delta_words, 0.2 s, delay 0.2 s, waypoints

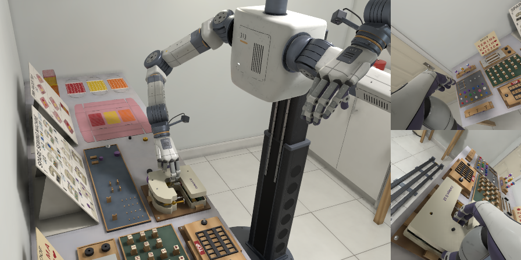R -58 788 1109, 0 100 0, 38 0 -92, 52, tips 16 11 124, 24 78 125, 6 78 125, -10 43 56, -22 41 51. L 291 324 707, 0 100 0, 85 0 53, 96, tips 15 12 123, 21 -106 124, 4 -106 125, -13 -107 122, -28 -104 102. Base. Camera 859, 2 48 88, 100 -4 0

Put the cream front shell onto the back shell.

R down 6 tipaway 0 close 14t502525496i499487498m500487497r500500500l500501500 L up 1 B500500500
